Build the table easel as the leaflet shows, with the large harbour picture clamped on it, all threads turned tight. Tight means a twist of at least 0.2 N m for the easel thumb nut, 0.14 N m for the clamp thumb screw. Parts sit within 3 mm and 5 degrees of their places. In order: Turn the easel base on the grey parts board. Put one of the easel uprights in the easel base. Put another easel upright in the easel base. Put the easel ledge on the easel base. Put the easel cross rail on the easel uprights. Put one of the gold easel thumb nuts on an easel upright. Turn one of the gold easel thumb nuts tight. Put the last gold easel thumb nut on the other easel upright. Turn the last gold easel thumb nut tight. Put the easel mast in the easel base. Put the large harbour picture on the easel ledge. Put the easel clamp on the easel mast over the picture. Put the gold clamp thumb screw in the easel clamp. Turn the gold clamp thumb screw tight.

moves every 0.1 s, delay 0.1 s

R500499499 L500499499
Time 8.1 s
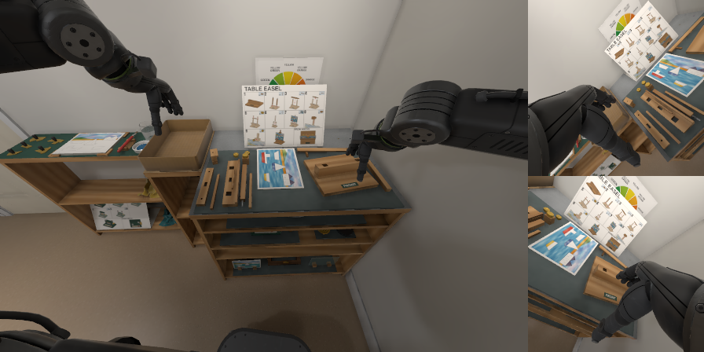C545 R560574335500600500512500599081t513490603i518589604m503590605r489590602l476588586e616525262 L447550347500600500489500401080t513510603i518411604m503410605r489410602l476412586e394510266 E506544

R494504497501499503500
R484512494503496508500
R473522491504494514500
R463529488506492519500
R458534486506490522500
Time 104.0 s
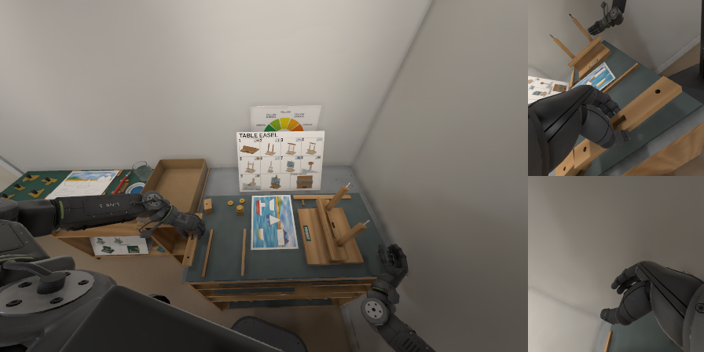C548 R601646304500480598599513503036t513515605i518564605m503563605r489564602l477566592e599614204 L436659323500600493400500499027t513481605i518442606m503442605r490442602l477446592e384566282 E517546

R446480471e468511463
R440477468e461511460
R437476466e456510460
R437476466e451509459
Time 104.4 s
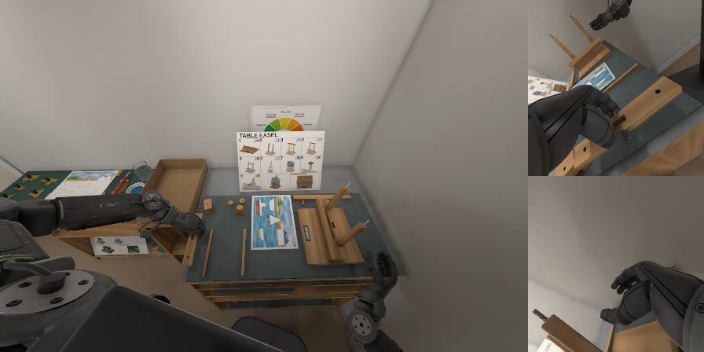C548 R585641296500480598599513502036t513515605i518564605m503563605r489564602l477566592e589618193 L436660323500600493400500499027t513481605i518442606m503442605r490442602l477446592e384566282 E517546

R437476466e451506462
R437476466e447503463
R439477468e452499468
R447480472e460497475
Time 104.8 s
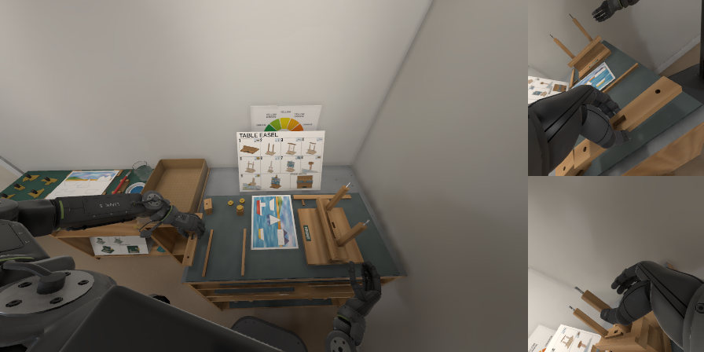C548 R565633286500480598599513502036t513515605i518564605m503563605r489564602l477566592e573619181 L436659323500600493400500499027t513481605i518442606m503442605r490442602l477446592e385566282 E517546

R457483477e467496480
R473490485e478497487
R486494492
hold
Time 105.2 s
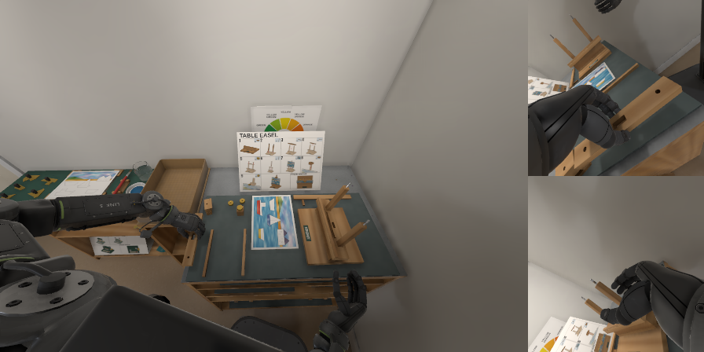C548 R555629281500480598599512502036t513515605i518564605m503563605r489564602l477566592e565618177 L437660323500600493400500499027t513481605i518442606m503442605r490442602l477446592e385566282 E517546

hold
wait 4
R501501499
hold
hold
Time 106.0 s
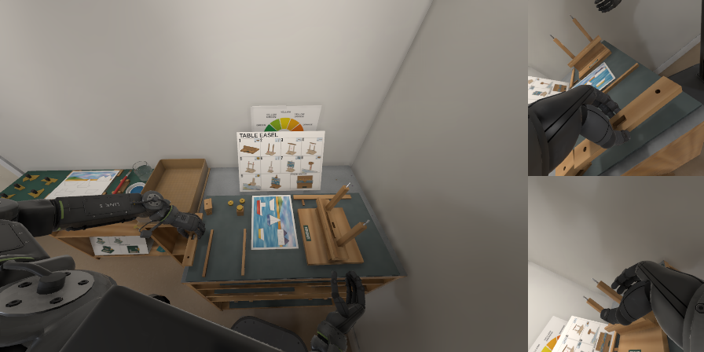C548 R554629281500479598599512503036t513515605i518564605m503563605r489564602l477566592e565618176 L436660323500600493400500499027t513481605i518442606m503442605r490442602l477446592e385566282 E517546

hold
B500499500
B503492500
B507479500
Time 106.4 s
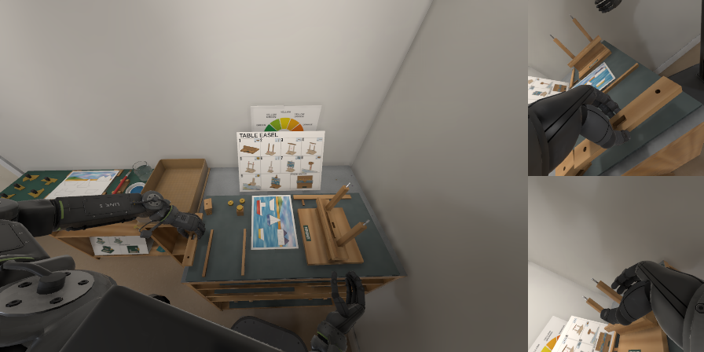C548 R554629281500479598599512503036t513515605i518564605m503563605r489564602l477566592e566618176 L437660323501600493400500499027t513481605i518442606m503442605r490442602l477446592e386566282 E517546

R504500499 B512464500
B516452500
Li499514496m501506499r500503499l501501500 B519444500
B519443500
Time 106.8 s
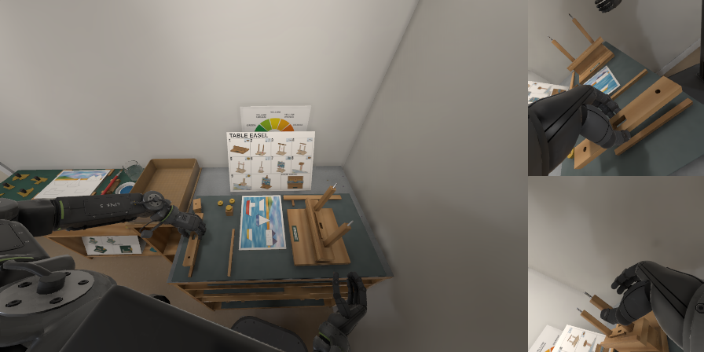C548 R555629280500479598599512503036t513515605i518564605m503563605r489564602l477566592e566618176 L437659323500600493400500499027t513481605i518442606m504442605r490442602l477446592e385566282 E517546

B518447500
B515456501
B511469501
B505484500
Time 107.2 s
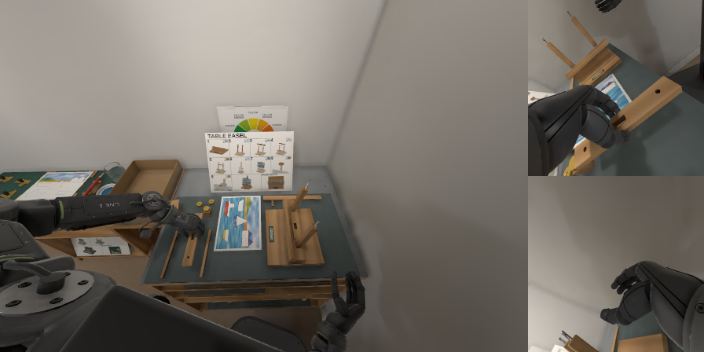C548 R553630280500479598599513503036t513515605i518564605m503563605r489564602l477566592e563618176 L436659323500600493400500499027t513481605i518442606m504442606r490442602l478447592e383566282 E517546

hold
hold
hold
hold
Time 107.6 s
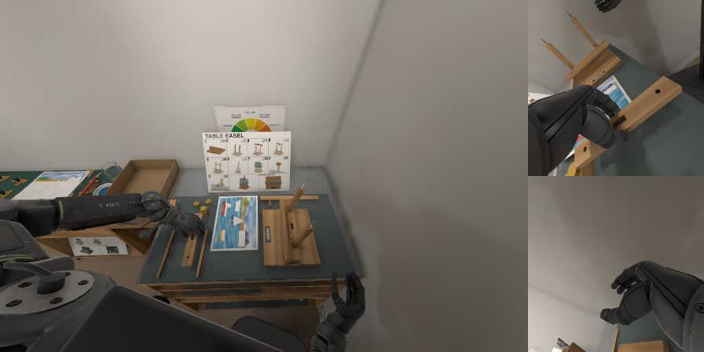C548 R554629281500479598599512503036t513515605i518564605m503563605r489564602l477566592e566618176 L437660323500600493400500499027t513481605i518442606m504442606r490442602l478447592e386566282 E517546

hold
hold
hold
Ll499500500
